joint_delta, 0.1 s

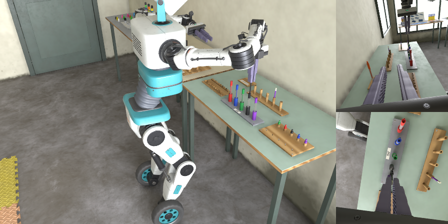R joints 115 59 -104 110 104 -93 131, 419 -281 212, 1 0 -100, 99 16 1, 5. L joints 68 83 -79 97 -15 63 -94, 448 250 243, 20 -95 -24, -98 -21 0, 26. Torso joints 333. Base. Camera -386 -1405 890, 26 80 -54, 94 -34 -4

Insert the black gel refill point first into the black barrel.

R481506466517471547504501 L499500500500500500499500 B500500500
